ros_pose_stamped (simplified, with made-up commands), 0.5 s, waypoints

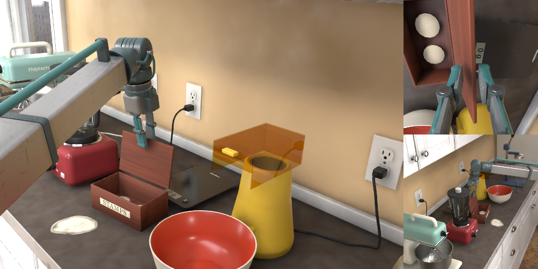R 906 465 186, 17 3 -99, 97 16 17, 20. Camera 340 -292 555, 67 66 -35, 71 -70 4
pose: {position: {x: 0.9061, y: 0.4650, z: 0.1857}, orientation: {x: 0.645, y: 0.760, z: 0.065, w: 0.057}}
gripper: {position: 0.0201}

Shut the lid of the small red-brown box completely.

pose: {position: {x: 0.8672, y: 0.4584, z: 0.1831}, orientation: {x: 0.637, y: 0.750, z: 0.135, w: 0.117}}
